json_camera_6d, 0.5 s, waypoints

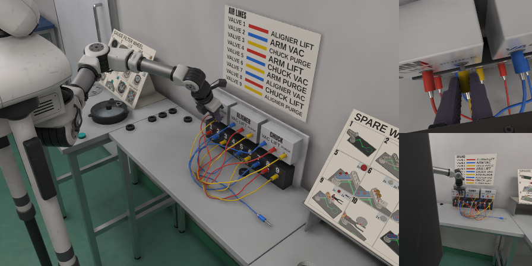R 68 -60 1463, 38 56 74, 62 43 -65, 13. Camera 917, -1 -83 -55
{"arm": {"position": [0.068, -0.060, 1.463], "rotation": [0.683, -0.708, 0.179, 0.621, 0.434, -0.653], "gripper": 0.013}}

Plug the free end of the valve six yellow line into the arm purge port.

{"arm": {"position": [0.079, -0.064, 1.471], "rotation": [0.677, -0.716, 0.168, 0.620, 0.433, -0.654], "gripper": 0.000}}
